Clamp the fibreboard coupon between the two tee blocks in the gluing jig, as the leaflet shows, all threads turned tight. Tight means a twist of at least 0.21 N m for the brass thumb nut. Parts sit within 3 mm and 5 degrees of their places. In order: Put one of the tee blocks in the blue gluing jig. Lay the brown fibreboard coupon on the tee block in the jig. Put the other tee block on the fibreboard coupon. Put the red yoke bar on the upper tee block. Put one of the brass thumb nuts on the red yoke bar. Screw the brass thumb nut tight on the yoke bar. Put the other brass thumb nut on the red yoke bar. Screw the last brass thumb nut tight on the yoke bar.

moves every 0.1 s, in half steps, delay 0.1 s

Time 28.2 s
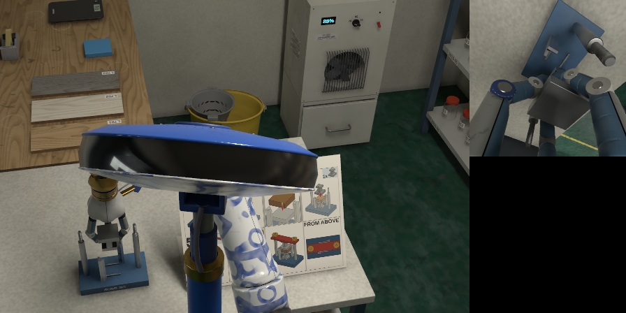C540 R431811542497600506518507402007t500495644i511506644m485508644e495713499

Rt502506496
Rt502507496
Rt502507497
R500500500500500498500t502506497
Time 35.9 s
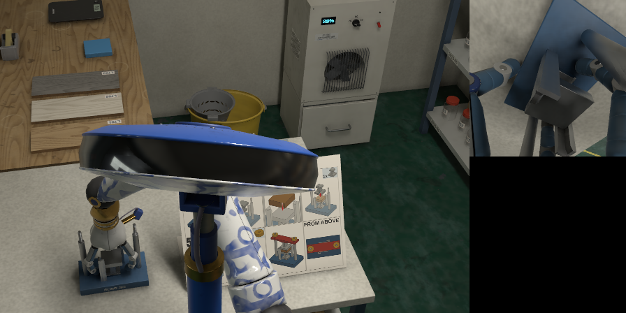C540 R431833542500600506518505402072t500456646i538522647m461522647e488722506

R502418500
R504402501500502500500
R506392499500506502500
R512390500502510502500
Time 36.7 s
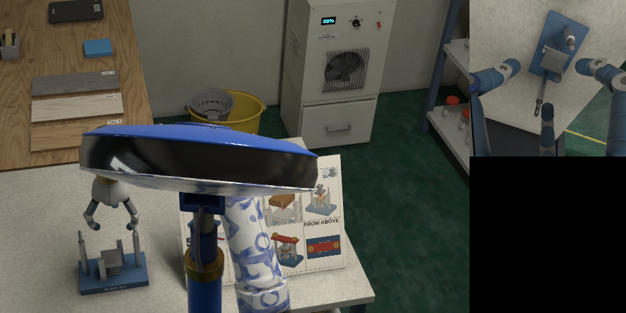C540 R437793542498600510501510400071t500457646i538522647m462521646e500707492

R566422507508552512500
R568436507508554512500
R568448509508554514500
R567458511508554514500
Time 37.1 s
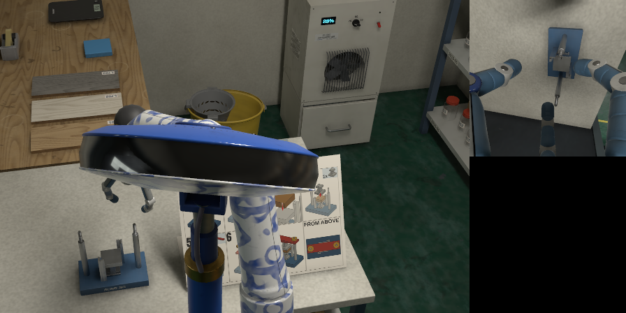C540 R450777544494598518464514408069t500458646i537521647m463521646e509699478

R569466509505554515500
R569472509505552517500
R570476507507552518500
R568480507506552520500
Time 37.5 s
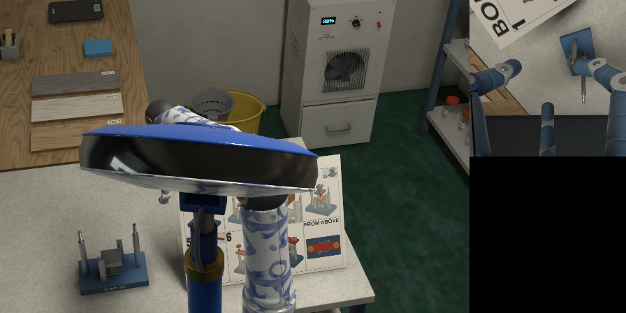C540 R464770546490596526430511430069t500457646i537521647m463521646e515696465

R568484509504552521500
R569486509504552521500
R569486509504552521500
R570486507504550523500
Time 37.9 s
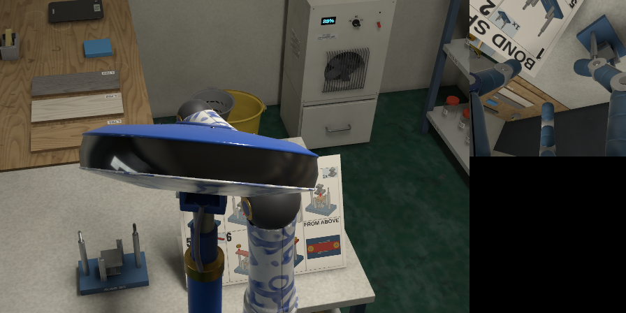C540 R479767548487593534408501462069t500457646i537521647m463521646e518695454

R569486509503550525500
R569486509503550527500
R569486509503548527500
R570486507503548527500
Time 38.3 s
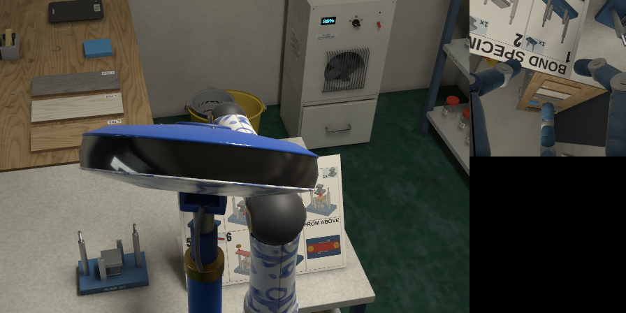C540 R493764550483589542402483497069t500457646i537521647m463521646e519695446

R569486509503546529500
R566488507501544529500
R552490506500534522500
R536492505501524515500
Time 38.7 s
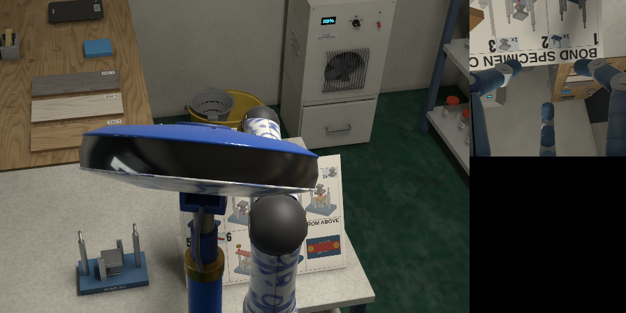C540 R506762552480585549411463528069t500457646i537521647m463521646e520696441

R518496503500512508500
hold
hold
hold
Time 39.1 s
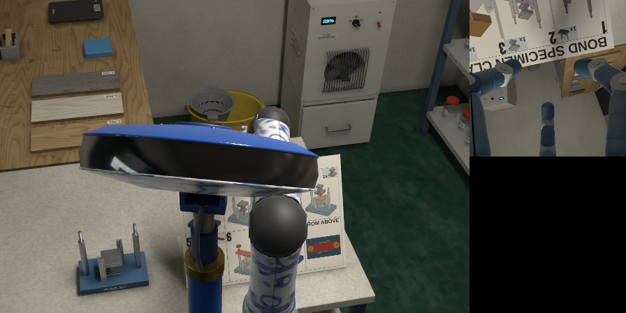C540 R509761553479584551416458534069t500457646i537521647m463521646e520696440

hold
B498497501
B496492503
B493486506
B490480509
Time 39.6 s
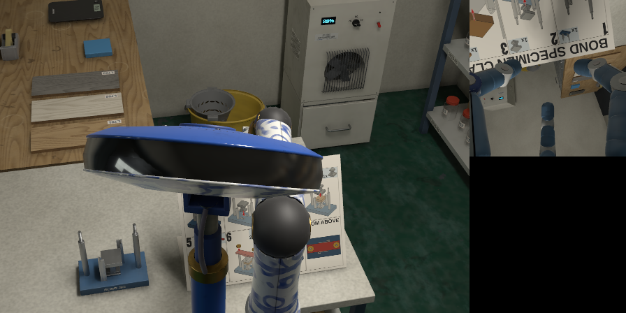C540 R511761552479584550415459534069t500457646i537521647m463521646e522696440

B486475511
B484470513
B482466515
R502500500 B480462516
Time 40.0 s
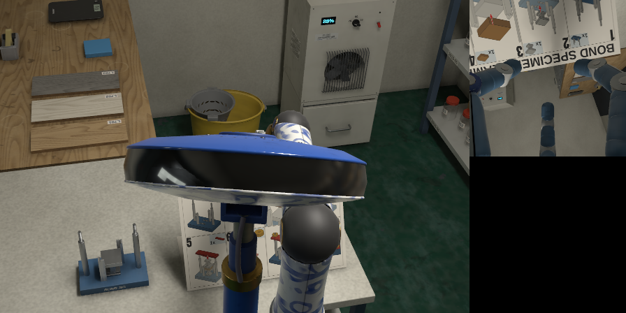C540 R519761548478584550414459531069t500457646i537521647m463521646e533696437

B478459517
B477456519
B477455519
B477454519
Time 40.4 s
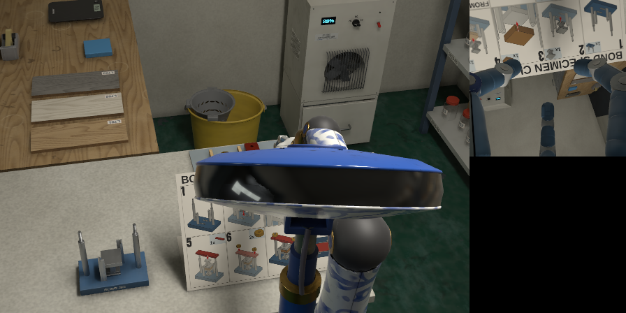C540 R533761544475584548413459526069t500457646i537521647m463521646e551696434

B477455519
B477456519
B478458518
B480461517
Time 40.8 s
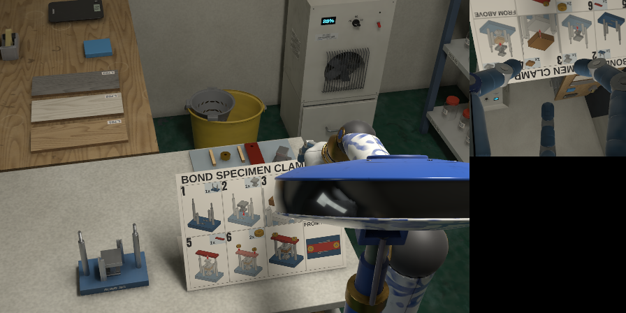C540 R548761540472584547412459522069t500457646i537521647m463521646e572696431

B482465515
B483469513
B485473511
B489478509
